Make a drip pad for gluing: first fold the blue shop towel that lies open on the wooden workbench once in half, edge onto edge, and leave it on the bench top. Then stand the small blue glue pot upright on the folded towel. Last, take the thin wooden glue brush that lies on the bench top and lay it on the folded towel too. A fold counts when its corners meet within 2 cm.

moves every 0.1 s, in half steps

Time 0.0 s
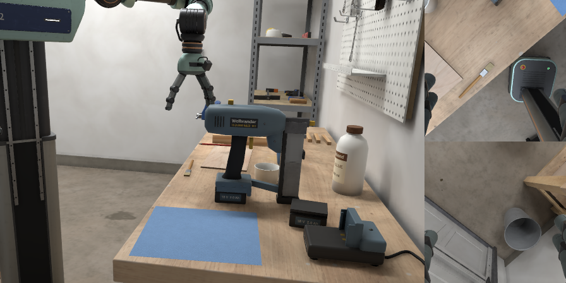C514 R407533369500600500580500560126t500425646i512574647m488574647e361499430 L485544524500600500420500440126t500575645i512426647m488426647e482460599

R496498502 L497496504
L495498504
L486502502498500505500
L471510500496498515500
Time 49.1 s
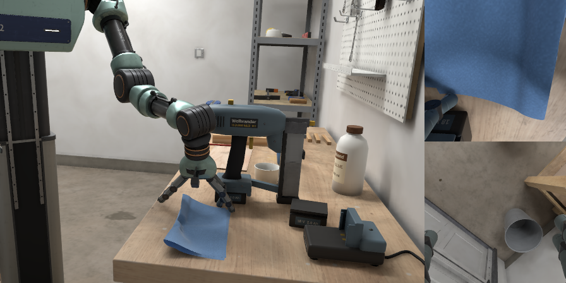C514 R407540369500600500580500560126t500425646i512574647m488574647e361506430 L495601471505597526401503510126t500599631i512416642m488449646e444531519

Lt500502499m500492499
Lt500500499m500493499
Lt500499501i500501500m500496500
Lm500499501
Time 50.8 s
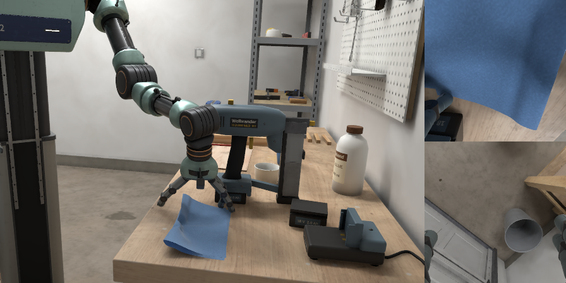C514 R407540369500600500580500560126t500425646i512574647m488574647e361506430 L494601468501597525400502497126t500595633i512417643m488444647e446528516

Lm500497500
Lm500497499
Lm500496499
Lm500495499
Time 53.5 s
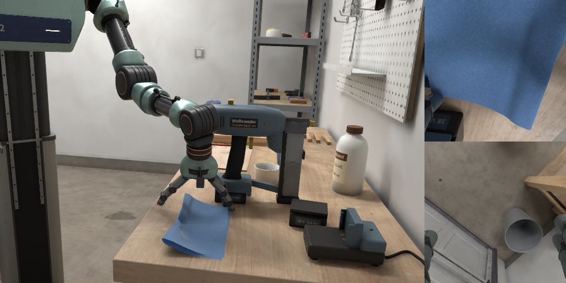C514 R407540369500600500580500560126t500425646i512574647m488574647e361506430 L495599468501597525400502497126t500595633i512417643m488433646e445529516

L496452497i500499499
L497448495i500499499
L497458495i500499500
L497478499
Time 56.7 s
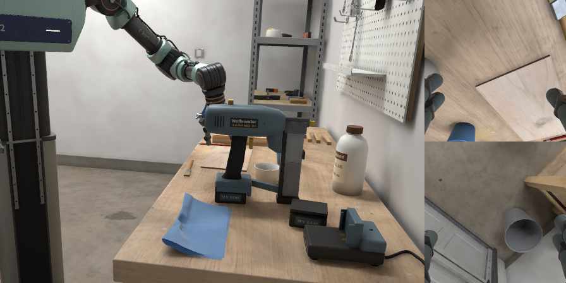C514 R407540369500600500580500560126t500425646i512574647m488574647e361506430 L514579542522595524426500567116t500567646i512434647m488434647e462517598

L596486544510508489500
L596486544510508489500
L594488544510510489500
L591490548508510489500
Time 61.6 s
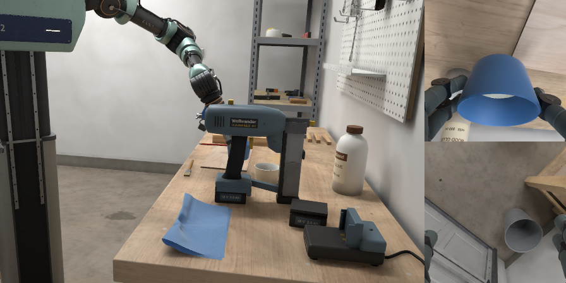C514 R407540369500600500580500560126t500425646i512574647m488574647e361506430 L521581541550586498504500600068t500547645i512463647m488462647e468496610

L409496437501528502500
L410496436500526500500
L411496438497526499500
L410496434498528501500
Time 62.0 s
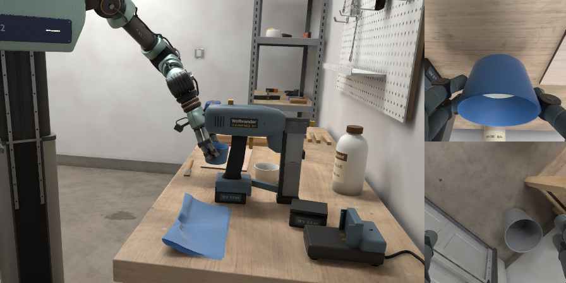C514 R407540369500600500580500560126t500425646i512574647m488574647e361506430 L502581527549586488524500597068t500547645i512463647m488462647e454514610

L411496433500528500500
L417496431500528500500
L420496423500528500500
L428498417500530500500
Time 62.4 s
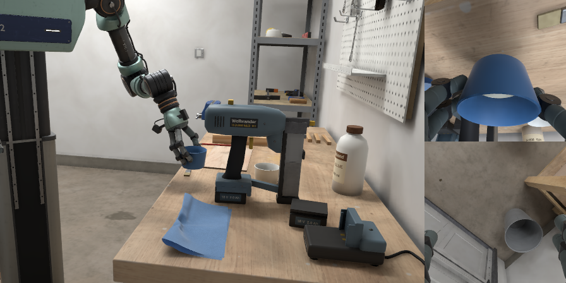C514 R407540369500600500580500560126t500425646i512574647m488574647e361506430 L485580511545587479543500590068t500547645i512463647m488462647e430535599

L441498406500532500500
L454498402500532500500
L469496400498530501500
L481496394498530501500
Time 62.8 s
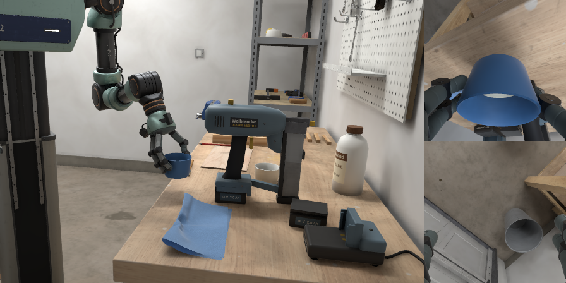C514 R407540369500600500580500560126t500425646i512574647m488574647e361506430 L477580490539587469562500578068t500547645i512463647m488462647e410546575

L494496392500530500500
L505496392500530500500
L513496397498528501500
L522496397497526499500
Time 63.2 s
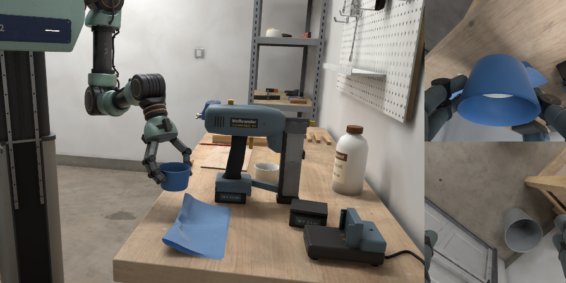C514 R407540369500600500580500560126t500425646i512574647m488574647e361506430 L478580466531587461577500563067t500547645i512463647m488462647e411548552

L527496397497526499500
L529496396500526500500
L529498396500526500500
L528502399500524500500
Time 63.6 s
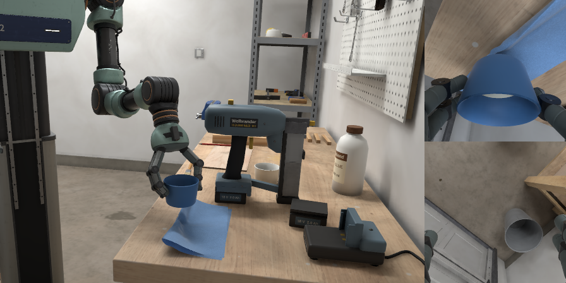C514 R407540369500600500580500560126t500425646i512574647m488574647e361506430 L484580443524587456588500548067t500547645i512463647m488462647e422544534

L528508401498524501500
L526516408497522499500
L519538441497516499500
L505556478
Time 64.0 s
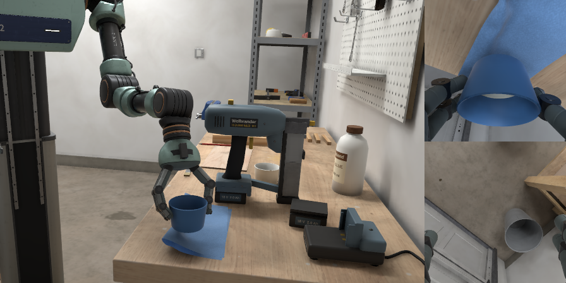C514 R407540369500600500580500560126t500425646i512574647m488574647e361506430 L489587426517587453594500535067t500547645i512463647m488462647e433536520

L500556500500502500500
L497540504
L500520504
hold
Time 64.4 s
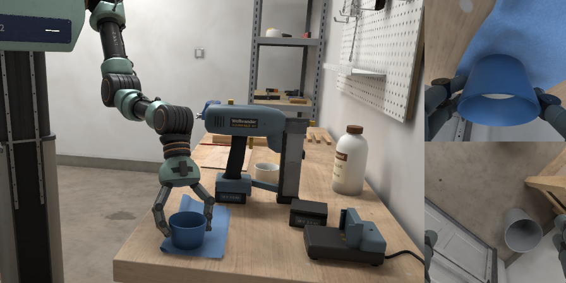C514 R407540369500600500580500560126t500425646i512574647m488574647e361506430 L489594426517587453594500535067t500547645i512463647m488462647e434535520

L499498503
hold
hold
hold
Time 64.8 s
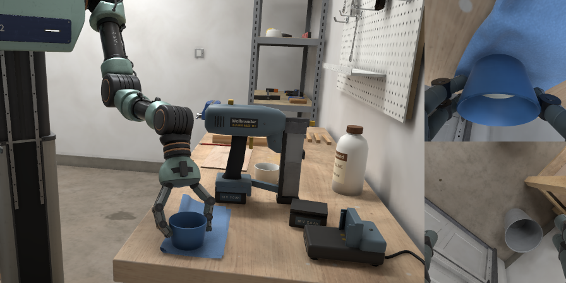C514 R407540369500600500580500560126t500425646i512574647m488574647e361506430 L489595426517587453594500535067t500547645i512463647m488462647e434535520

hold
L500498504
hold
hold
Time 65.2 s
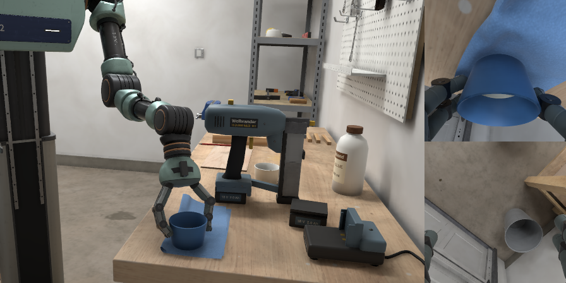C514 R407540369500600500580500560126t500425646i512574647m488574647e361506430 L489595427517587453594501535067t500547645i512463647m488462647e434535520

hold
hold
Lt500491500i500508499m500508499
Lt500499503i500498502m500498502
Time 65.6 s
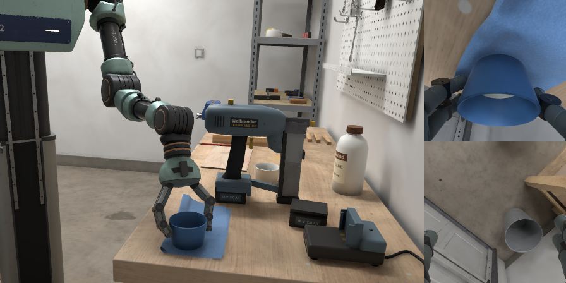C514 R407540369500600500580500560126t500425646i512574647m488574647e361506430 L489595427517587453594500535068t500547645i512462647m488462647e434535520

Lt500515503i500480503m500481503
Lt500524501i500472501m500473501
Lt500525498i500470498m500470498
hold
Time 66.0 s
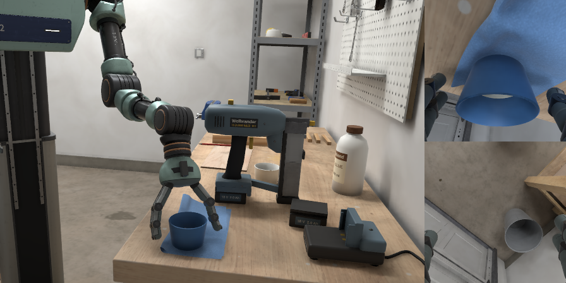C514 R407540369500600500580500560126t500425646i512574647m488574647e361506430 L489595427517587453594500535121t500571647i512433648m488433648e434535520

Li500489498
Lm500496499
Lt500502499
L497482508t500492500i500509500m500508500
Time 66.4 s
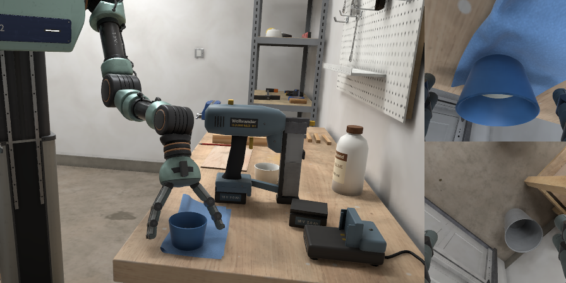C514 R407540369500600500580500560126t500425646i512574647m488574647e361506430 L489594427517587453594500535126t500575646i512426647m488426647e434535520

L492458521t500488500i500512500m500512500
L486446540501500502500t500488500i500511500
L478456561503500505500t500491499i500510499m500510499
L468474579503502507500t500494499i500510499m500510499
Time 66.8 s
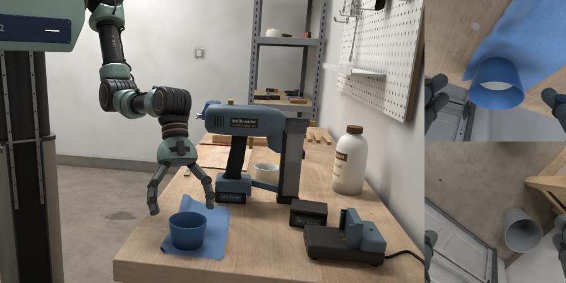C514 R407540369500600500580500560126t500425646i512574647m488574647e361506430 L486585437515587454594502535102t500560646i512442647m488441647e430540526

L460496589503504512500t500495500i500510500m500511500
L456506594504504514500t500494500i500512500m500512500
L454510595506506513500t500493500i500512497m500512497
L456508596507508510500t500492500i500512494m500512493
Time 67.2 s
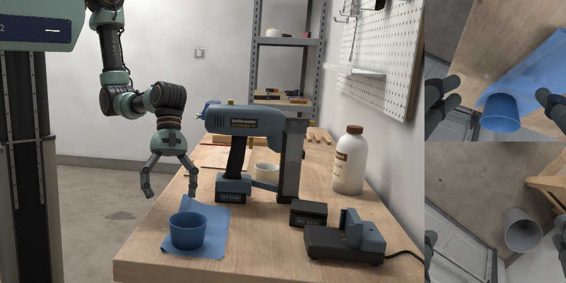C514 R407540369500600500580500560126t500425646i512574647m488574647e361506430 L476586456506590457595509531080t500553646i512456645m488456645e426546543

L462506597509508509500t500492500i500513487m500513487
L472504599511510508500t500492498i500512487m500512487
L481504602511512506500t500491494i500510490m500511491
L491504604512512503500t500491491i500510496m500510496
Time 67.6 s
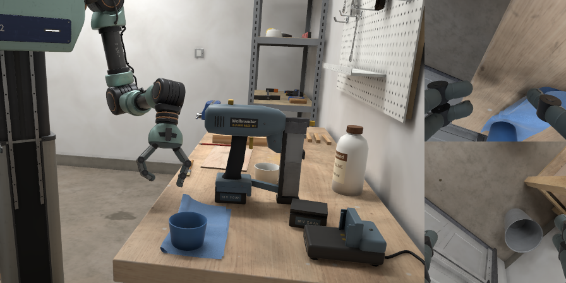C514 R407540369500600500580500560126t500425646i512574647m488574647e361506430 L471588478499593463596511525054t500542642i512471631m488471631e426547562

L500502608514512502500t500490488
L509498604513514500500t500489489i500505499
L513498604517516499500t500491493
L516498601518514500500t500493497
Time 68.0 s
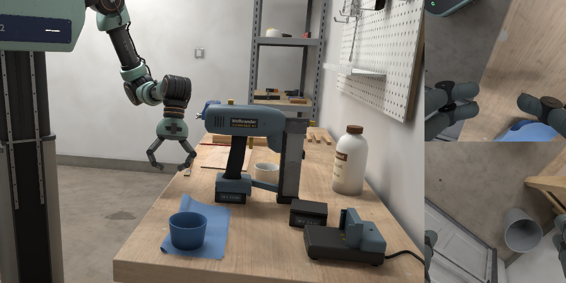C514 R407540369500600500580500560126t500425646i512574647m488574647e361506430 L473588501496597475598509516036t500530630i512477630m488476631e436540583

L519498602520514500500t500494499
L522496603520516500500t500506503i500501500m500501499
L524494604522518501500t500497500
L528492597522516501500
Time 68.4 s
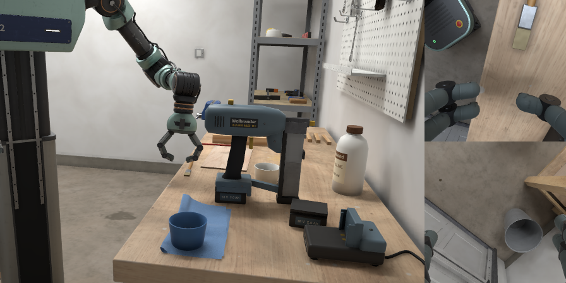C514 R407540369500600500580500560126t500425646i512574647m488574647e361506430 L478587523493599490600507505034t500528631i512477630m488477630e450525601

L531492594522516501500
L529490581521514501500
L527488567516512501500
L519488546511508499500
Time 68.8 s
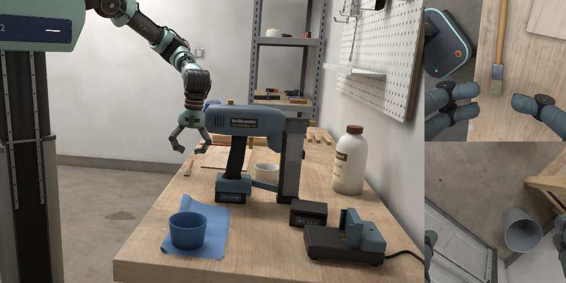C514 R407540369500600500580500560126t500425646i512574647m488574647e361506430 L484586539492600504600508496030t500524630i512478630m488477630e463506608

L508494521
L498496505502500499500
hold
hold
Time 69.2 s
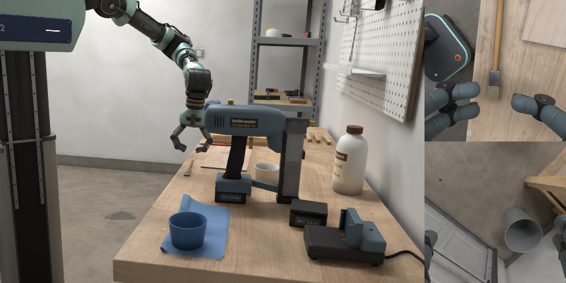C514 R407540369500600500580500560126t500425646i512574647m488574647e361506430 L485585540493600506600508496030t500524630i512478630m488477630e465502609

hold
hold
L494530501500504500500
L488560499497506499500
L486568498497506499500m500500501
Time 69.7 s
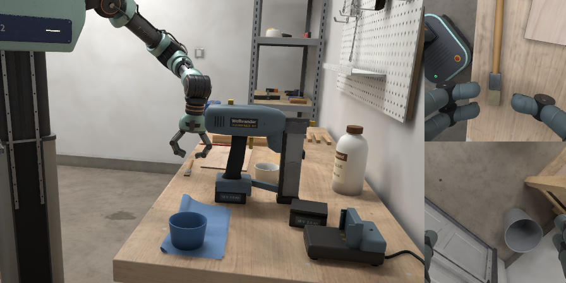C514 R407540369500600500580500560126t500425646i512574647m488574647e361506430 L484592540493600505600508494030t500524630i512478630m488477630e458512608

L488562499499506498500
L493550499i500499500
L496538500
L498518501
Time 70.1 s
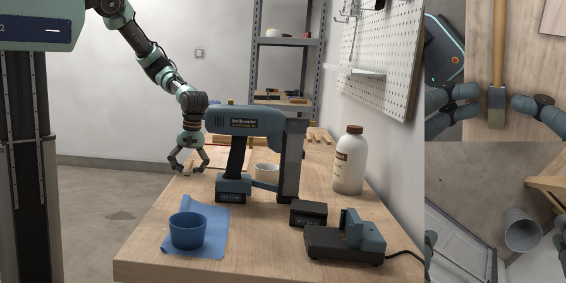C514 R407540369500600500580500560126t500425646i512574647m488574647e361506430 L483603540493600505599507491030t500524630i512477630m488477631e448524604

hold
hold
Lt500496501i500505500m500505499
hold
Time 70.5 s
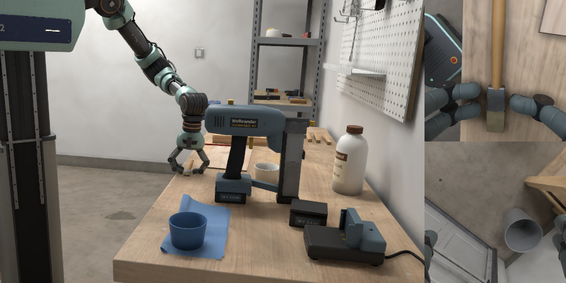C514 R407540369500600500580500560126t500425646i512574647m488574647e361506430 L483604540494600505599507491026t500522629i512479630m488479631e448524603

Lm500505500
Lt500498501i500505500m500505500
Lt500498501i500505500m500505500
Lt500498501i500505500m500505500
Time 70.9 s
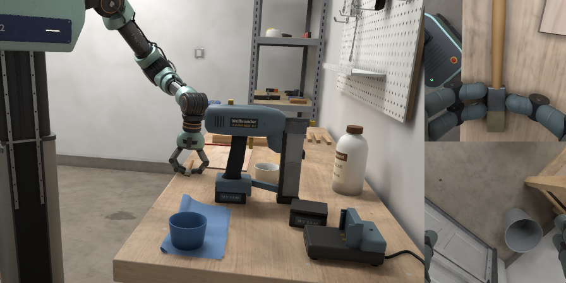C514 R407540369500600500580500560126t500425646i512574647m488574647e361506430 L483604540494600505599507491017t500519629i512484630m488485631e448524603

Lt500497501i500505500m500505500
Lt500501501i500500501m500501500
Lt500499499i500501499m500501499
Lt500498498i500502498m500502498
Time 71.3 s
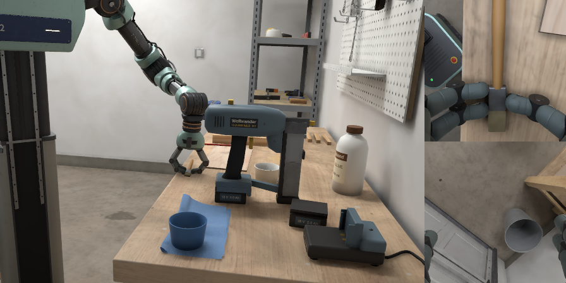C514 R407540369500600500580500560126t500425646i512574647m488574647e361506430 L483604540494600505599507491016t500519629i512486631m488486631e448524603

Lt500498499
Lt500497500i500503499m500503499
hold
hold
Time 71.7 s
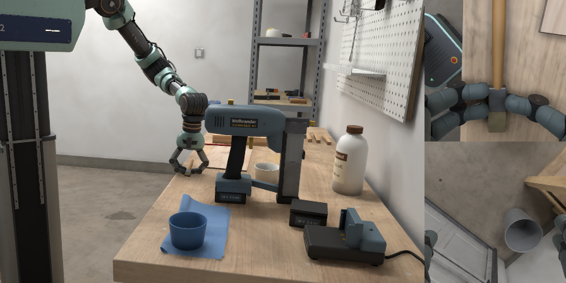C514 R407540369500600500580500560126t500425646i512574647m488574647e361506430 L483604540494600505599507491015t500518629i512486630m488487630e448524603

L496484502
L499468503
L500446500
L497434495497494499500
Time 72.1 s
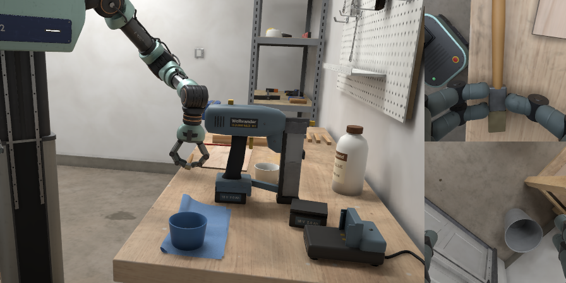C514 R407540369500600500580500560126t500425646i512574647m488574647e361506430 L483596539494600504599507492015t500518629i512486630m488487630e452519606

L485442472496474500500
L473462451494452501500
L468472437492442502500
L469478435492440502500
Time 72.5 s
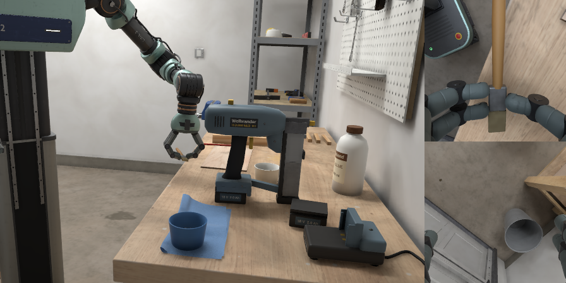C514 R407540369500600500580500560126t500425646i512574647m488574647e361506430 L478588529493600497596508525015t500518629i512486630m488487630e454518605

L471480434492442502500
L473478433492440502500
L473476433491440504500
L475474432492440506500
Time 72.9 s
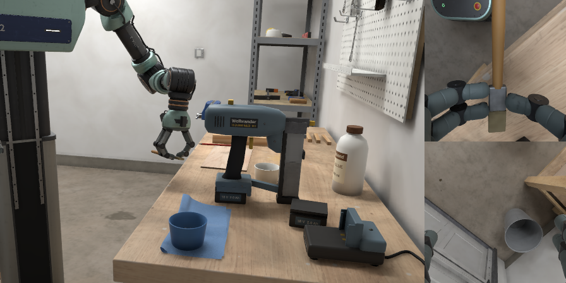C514 R407540369500600500580500560126t500425646i512574647m488574647e361506430 L473584514494599488576512563015t500518629i512486630m488487630e446530596

L480472434492442506500
L485472434490442507500
L492472435490442507500
L497470437493440508500
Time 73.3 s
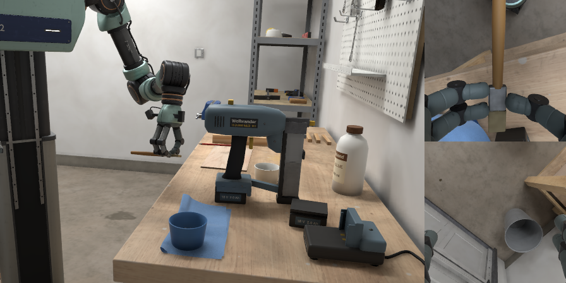C514 R407540369500600500580500560126t500425646i512574647m488574647e361506430 L471578499496598479542521589015t500518629i512486630m488487630e439539583

L502472437493440508500
L507474439493442508500
L511472439491442509500
L515472438491442509500
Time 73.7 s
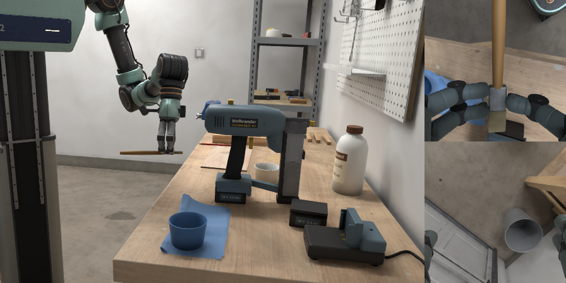C514 R407540369500600500580500560126t500425646i512574647m488574647e361506430 L473572486500596473499527596015t500518629i512486630m488487630e435544568

L521474437493442508500
L526474437493442508500
L532474436493442508500t500496498
L537476437493440508500
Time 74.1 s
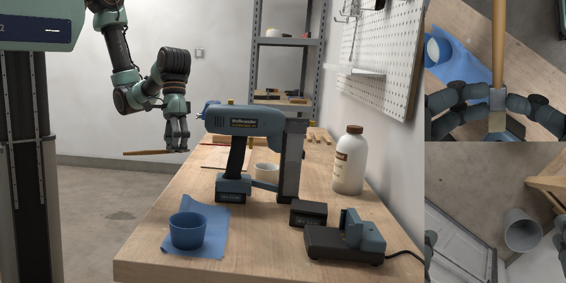C514 R407540369500600500580500560126t500425646i512574647m488574647e361506430 L480567472506595469457530585015t500518629i512486630m488487630e434545552

L541478437494440507500
L541482441494442507500
L541486441496440506500
L539496446499440507500
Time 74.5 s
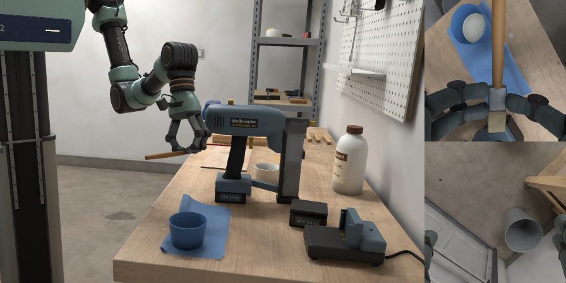C514 R407540369500600500580500560126t500425646i512574647m488574647e361506430 L489565458514595472423529557015t500518629i512486630m488487631e436541536

L541510454502442508500
L543528464505442506500
L542556482511442506500
L543580502518444505500
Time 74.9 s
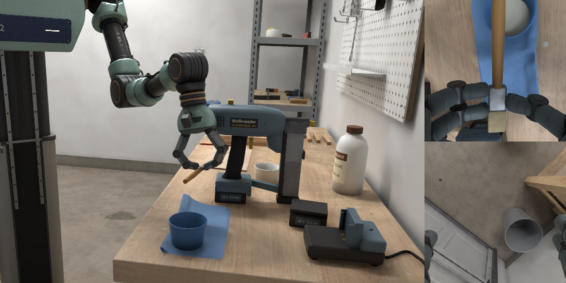C514 R407540369500600500580500560126t500425646i512574647m488574647e361506430 L498574452518597485405521521015t500518629i512486630m488487631e440536524

L538594520521448501500
L531596529520456500500
L518592525515472499500
L508578516508486498500
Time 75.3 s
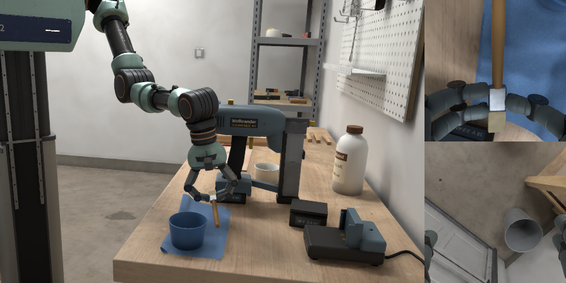C514 R407540369500600500580500560126t500425646i512574647m488574647e361506430 L504594457519598503402520498015t500518629i512486630m488487631e444531519

L499558507
L497538504
L497520504
hold
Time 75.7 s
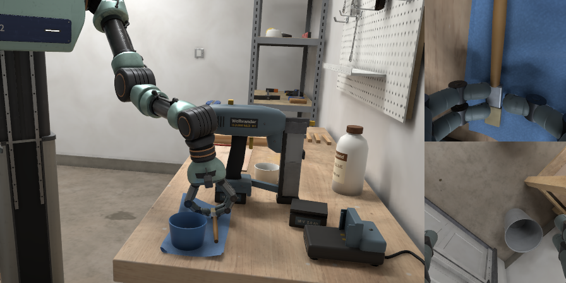C514 R407540369500600500580500560126t500425646i512574647m488574647e361506430 L504602458520598504402520497010t500515628i512488630m488489630e444530518

Lt500498500i500502500m500503500
L498498501m500502499
Lt500497502i500504501m500504501
Lt500496502i500504501m500504501
